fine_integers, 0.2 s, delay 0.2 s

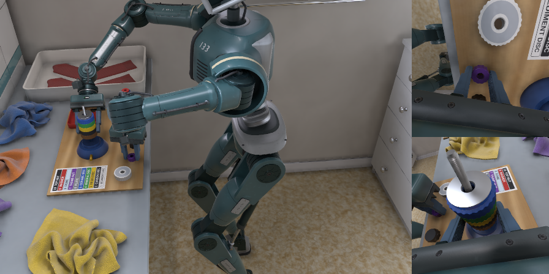R 521 24 97, 0 81 -58, 100 0 0, 55. L 380 93 25, 0 0 -100, 97 -25 0, 31. Base. Camera 212 1245 1003, -6 -78 -62, -100 9 -2
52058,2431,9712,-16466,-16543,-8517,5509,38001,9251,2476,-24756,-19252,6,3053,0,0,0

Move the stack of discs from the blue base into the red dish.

52151,2402,17541,-16454,-16537,-8576,4679,38000,9253,2276,-24754,-19277,3,4753,1,-3,-1
